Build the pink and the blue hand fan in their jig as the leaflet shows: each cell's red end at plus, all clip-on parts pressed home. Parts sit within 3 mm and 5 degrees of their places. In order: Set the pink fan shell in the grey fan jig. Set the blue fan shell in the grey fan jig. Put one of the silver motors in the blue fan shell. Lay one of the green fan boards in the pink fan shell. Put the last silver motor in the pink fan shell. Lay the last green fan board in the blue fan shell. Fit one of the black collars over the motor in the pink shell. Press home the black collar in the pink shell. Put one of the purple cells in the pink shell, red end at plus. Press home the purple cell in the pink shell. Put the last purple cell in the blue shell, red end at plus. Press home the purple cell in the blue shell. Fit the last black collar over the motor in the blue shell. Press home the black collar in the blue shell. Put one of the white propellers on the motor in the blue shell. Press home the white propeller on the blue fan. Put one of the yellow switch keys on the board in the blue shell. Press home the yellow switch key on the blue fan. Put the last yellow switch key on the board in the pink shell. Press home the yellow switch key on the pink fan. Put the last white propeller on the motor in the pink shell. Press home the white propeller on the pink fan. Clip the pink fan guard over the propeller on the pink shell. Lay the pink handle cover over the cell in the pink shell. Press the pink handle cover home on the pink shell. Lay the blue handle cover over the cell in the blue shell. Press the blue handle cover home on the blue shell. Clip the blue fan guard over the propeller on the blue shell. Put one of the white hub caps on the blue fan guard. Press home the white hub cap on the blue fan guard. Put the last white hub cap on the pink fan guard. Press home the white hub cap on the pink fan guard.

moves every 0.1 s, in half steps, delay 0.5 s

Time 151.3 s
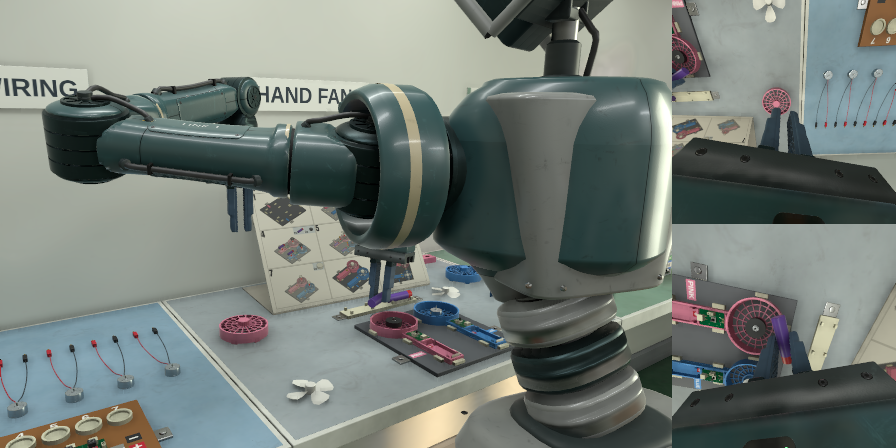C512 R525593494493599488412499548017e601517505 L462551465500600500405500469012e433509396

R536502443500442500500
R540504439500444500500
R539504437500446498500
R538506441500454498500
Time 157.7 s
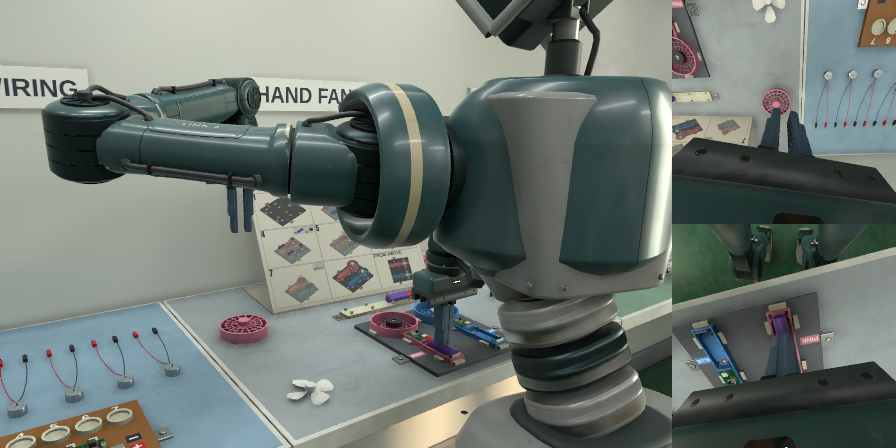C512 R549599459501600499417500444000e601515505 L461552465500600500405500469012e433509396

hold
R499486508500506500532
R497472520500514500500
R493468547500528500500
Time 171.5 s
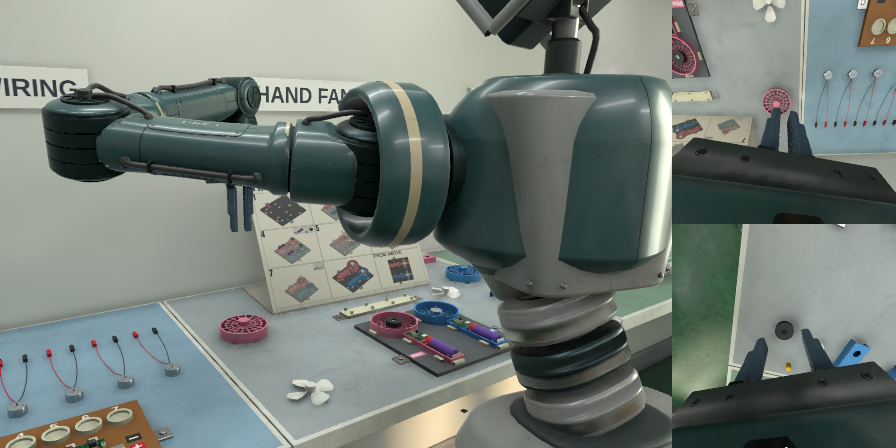C512 R616595507499600499411500545048e680512478 L462551465500600500405500469012e433508396

hold
hold
hold
R500510500
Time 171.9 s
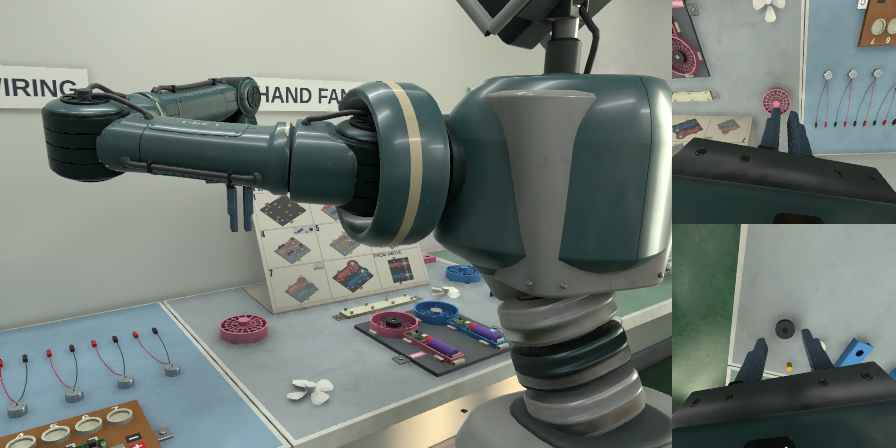C512 R616596507500600499410500544048e680513478 L461551465500600500405500469012e433508396

R500524502
R500536502
R498540502
R498532500
R500522500
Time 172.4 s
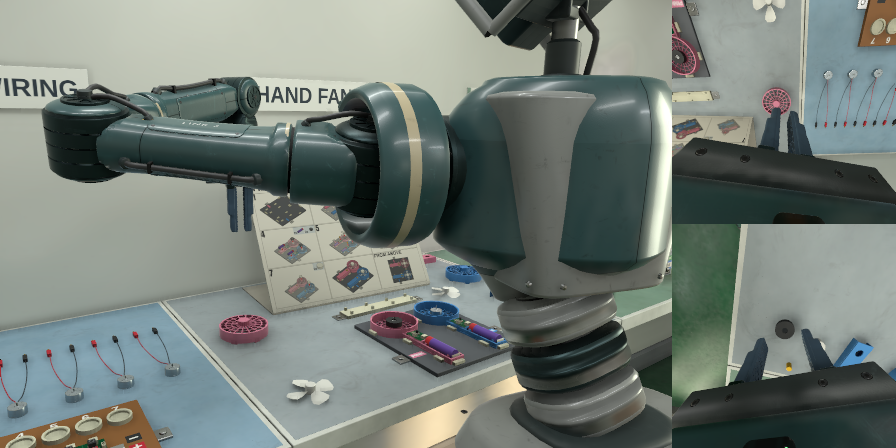C512 R616596507500600499410500544048e680514478 L461551465500600500405500469012e433508396

R502512500
hold
hold
hold
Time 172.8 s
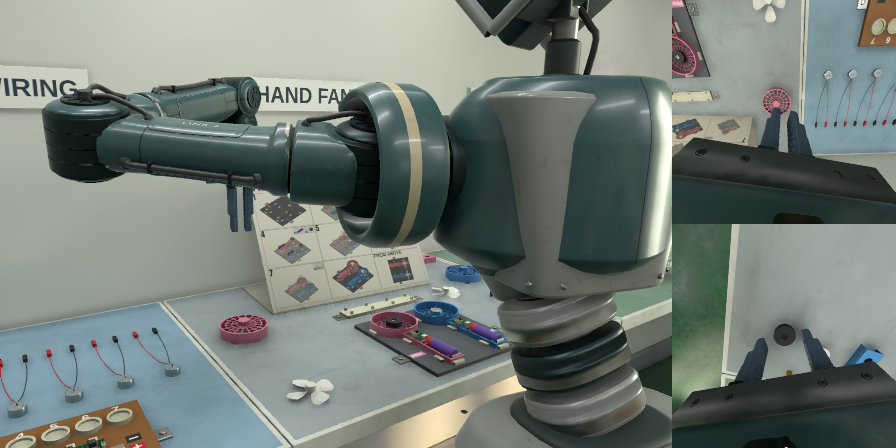C512 R616602507500600499410500544048e679515480 L462551465500600500405500469012e433508396

hold
R498500500500500500479
hold
hold
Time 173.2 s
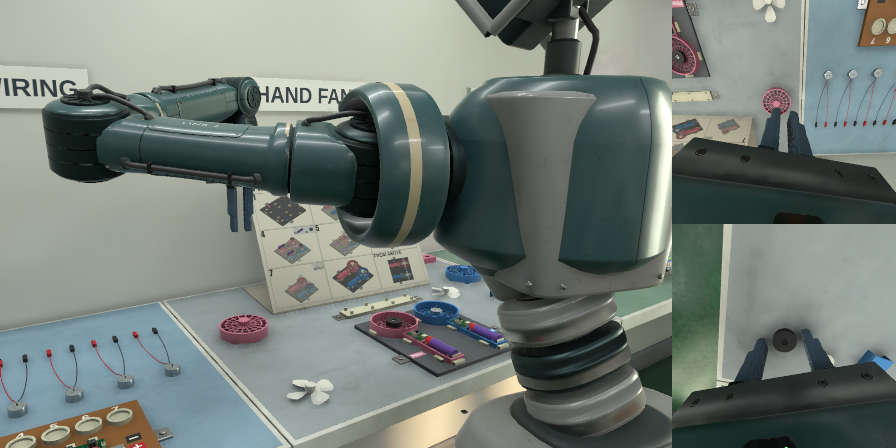C512 R616605507499600499410500544048e678516481 L462551465500600500405500469012e433508396

hold
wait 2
R500490500500500500495
R498470500500498500500
R478454498500492500500
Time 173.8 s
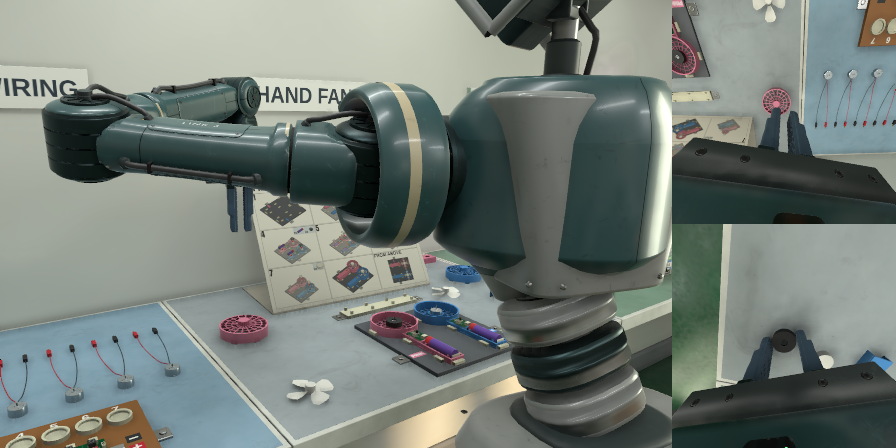C512 R616605507499600499410500544032e678516481 L461551465500600500405500469012e433508396

R448444496500486500500
R421452494500480500500e452476550
R403466493500476500500
R393480492500472500500
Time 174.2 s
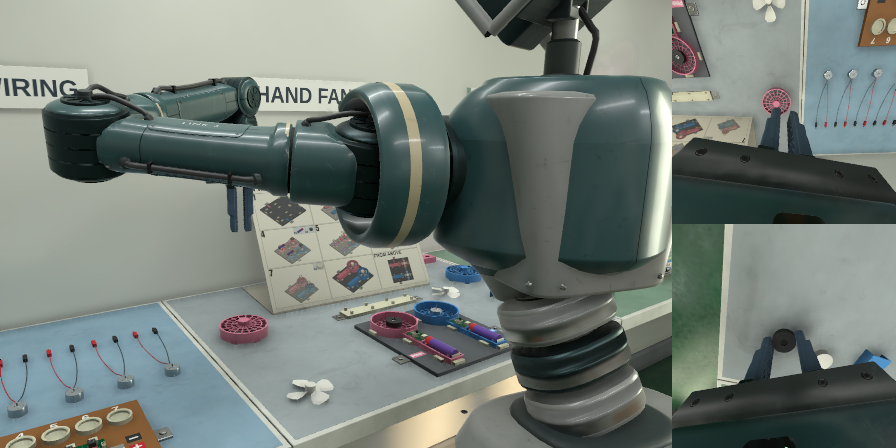C512 R616604507499600499410500544031e678516481 L462551465500600500405500469012e433508396

R391490492500470500500
R389498492500470502500
R387500490500470502500e396496552
R391502490500474502500
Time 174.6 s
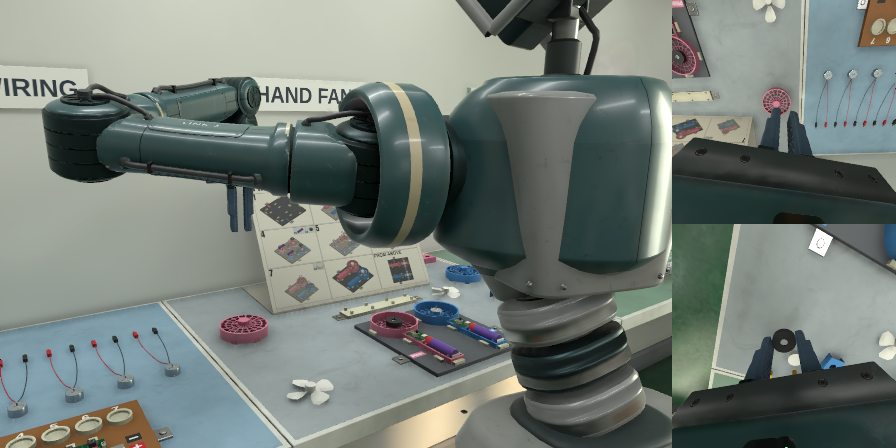C512 R603593506500600500406500533031e674512485 L462551465500600500405500469012e433508396

R399504491500478500500
R411508492498482500500
R429510495500486502500
R452510496500492502500
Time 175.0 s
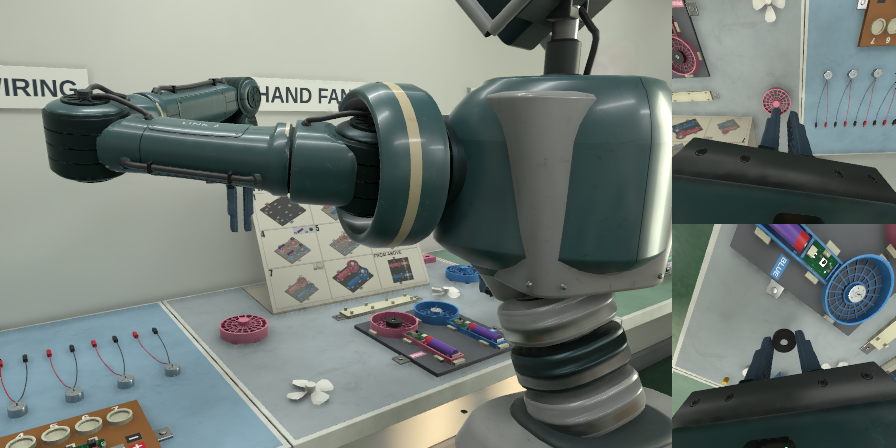C512 R580592504500600499401500512031e654510499 L462551465500600500405500469012e433508396

R474510498
R488508501
R496506500
R498502500
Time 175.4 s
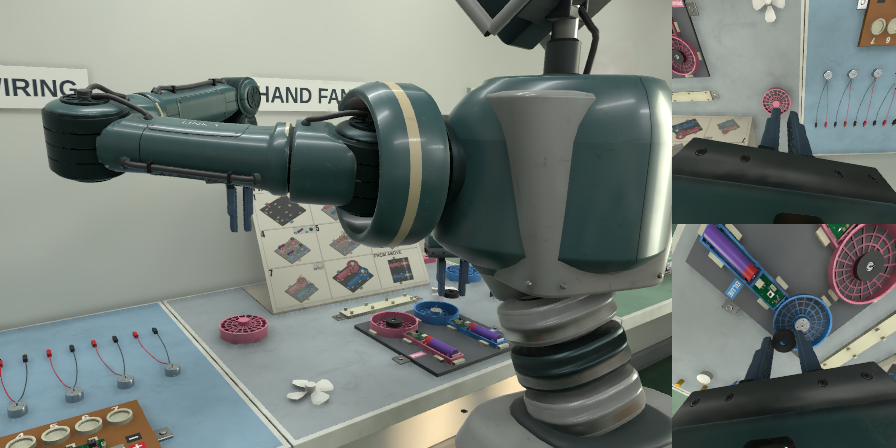C512 R561593502500600499400500497031e632511506 L461551465500600500405500469012e433508396

hold
hold
hold
R500508500
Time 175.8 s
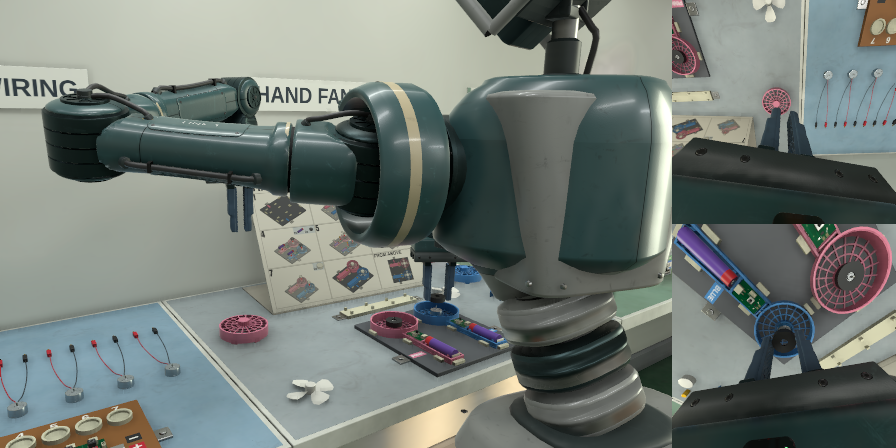C512 R554595501500600499400500494031e625513507 L462551465500600500405500469012e433508396

R500516500
R500522500
R500524498
R502520498
R502514502
R500510502
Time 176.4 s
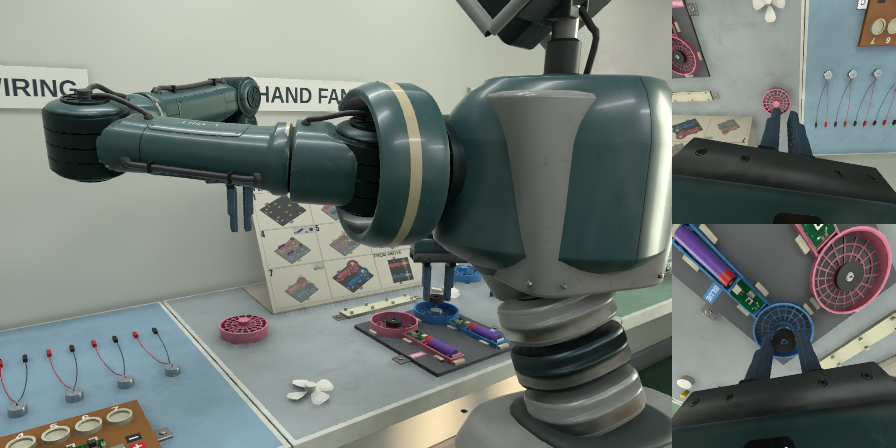C512 R554596501500600499400500494031e625514507 L462551465500600500405500469012e433508396

R500508500
hold
hold
R500504500498500500510
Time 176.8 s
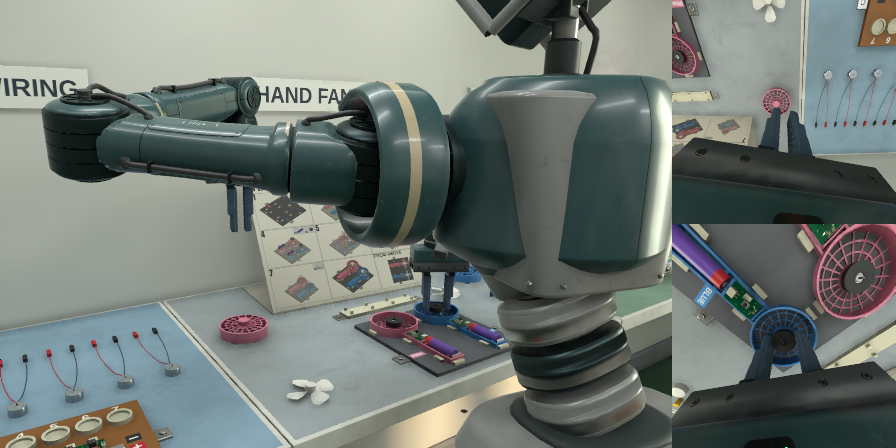C512 R554600501500600499400499494031e624516507 L461551465500600500405500469012e433508396

R500504500498500500509
R500500500500500500500
hold
R500492500
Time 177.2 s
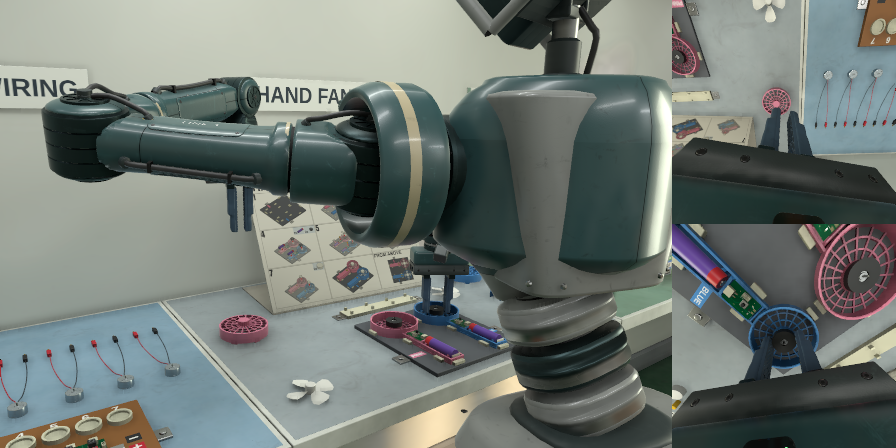C512 R554601501499600499400499494031e624517507 L462551465500600500405500469012e433508396

R502482500
R502478500
R502488500
hold
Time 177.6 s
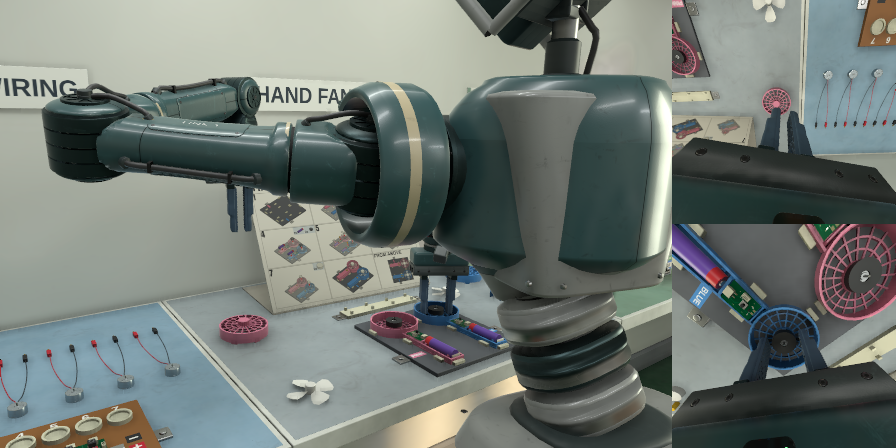C512 R554602501500600498400499494040e624518507 L461551465500600500405500469012e433508396

hold
R500500500500500500472
hold
hold
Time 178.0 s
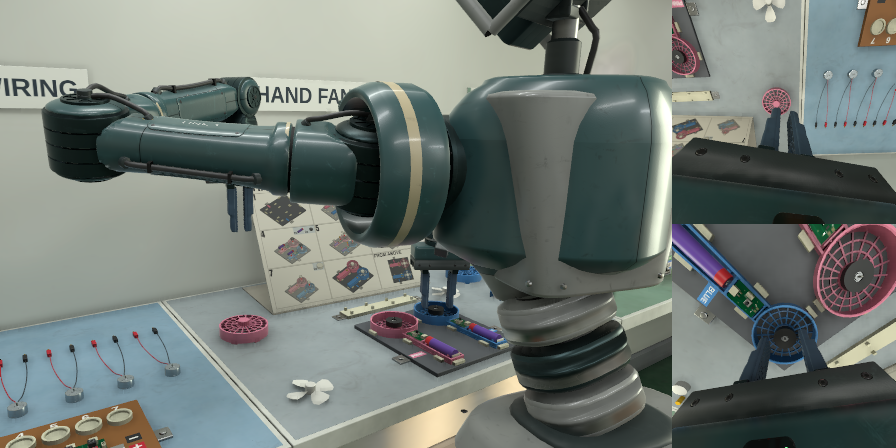C512 R554598501500600499400499494040e624516507 L462551465500600500405500469012e433508396

hold
hold
hold
R500504500
R500510500
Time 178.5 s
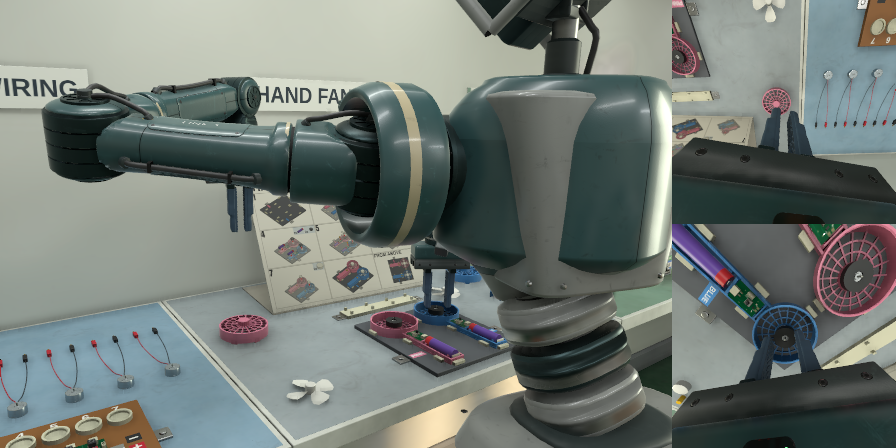C512 R554598501500600499400499494026e625516507 L462551465500600500405500469012e433508396

R500518500
R500522500e490502501
R500528500e492506501
R500534500500500498500e494514500
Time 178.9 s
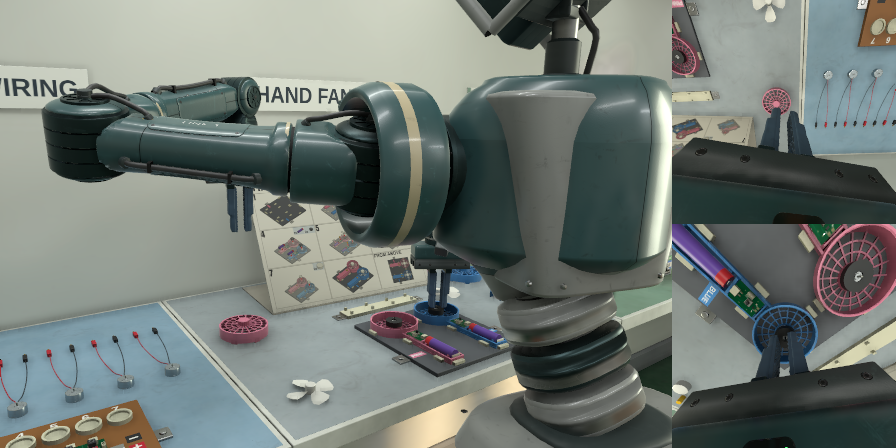C512 R554598501500600499400499494012e625516507 L462551465500600500405500469012e433508396

R500536502
hold
hold
hold
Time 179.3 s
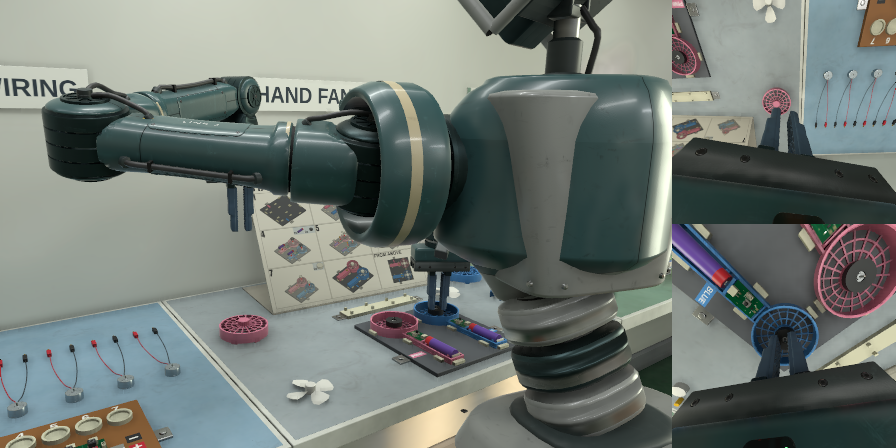C512 R554600501499600499400499494012e624516507 L462551464500600500405500469012e433508396

hold
R500512500
R500490500
R500486500
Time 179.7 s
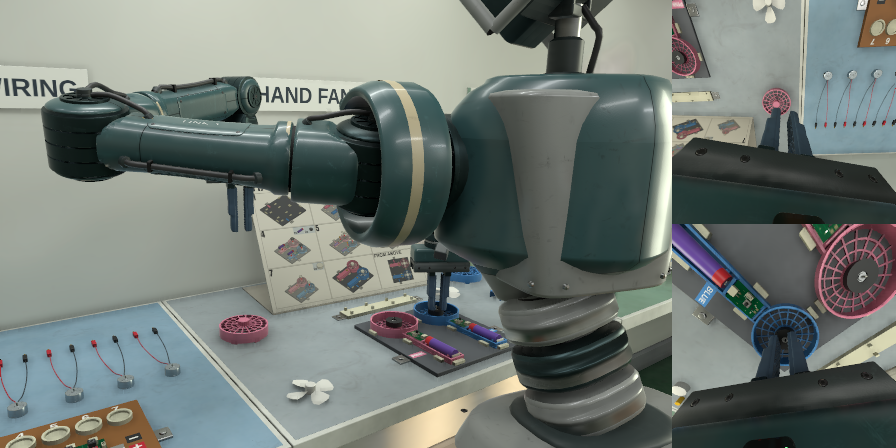C512 R554600501500600500400500494012e623516507 L462551464500600500405500469012e433508396

R500488500
hold
hold
R503484510500502500520
R510468523500504500500
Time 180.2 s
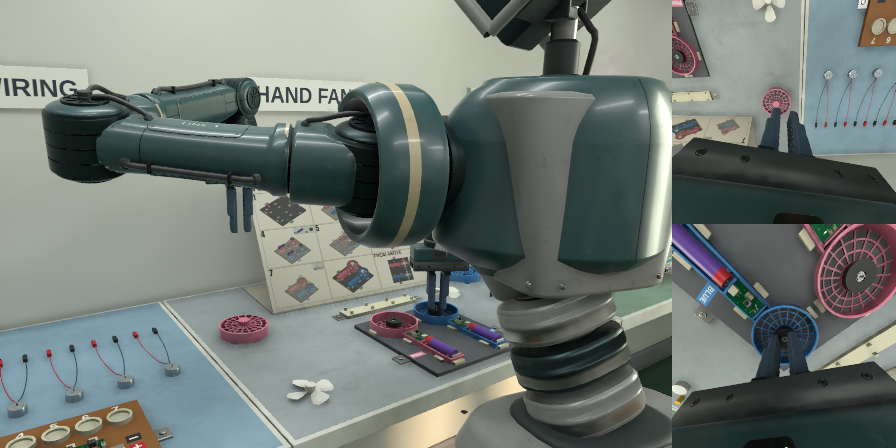C512 R554599501501600499400500494012e623515507 L461552465500600500405500469012e433509396

R518466553500506500500
R528476580500510500500
R533488598500514500500
R538496606500516500500
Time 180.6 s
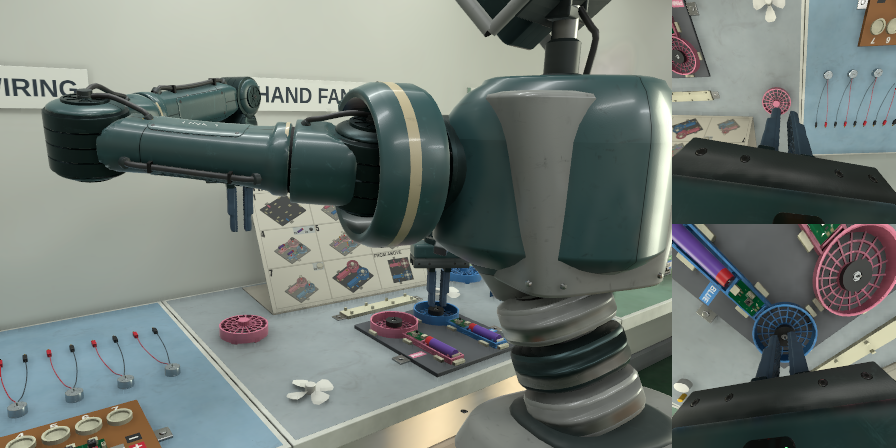C512 R554598501500600499400500494012e624515507 L461551465500600500405500469012e433508396

R538502602500514500500
R533504594502514500500
R526508578502510500500
R520512559502506500500
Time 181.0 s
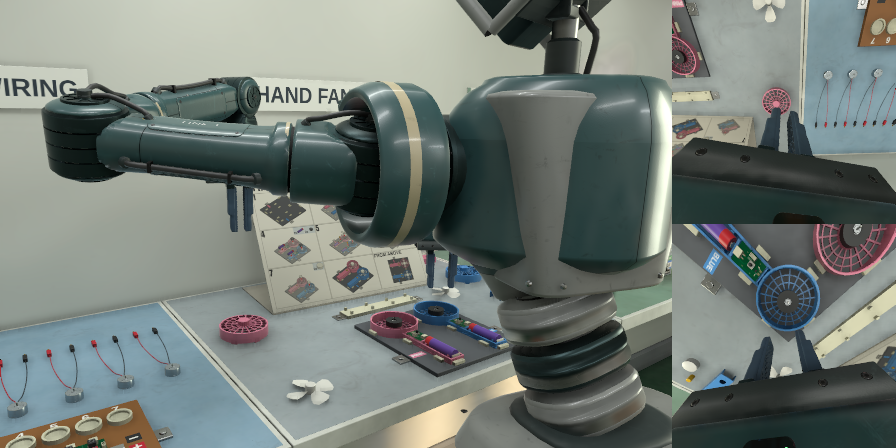C512 R558591515500600499400500500032e628512507 L461551465500600500405500469012e433508396

R513514535
R505512518
R501508508
hold
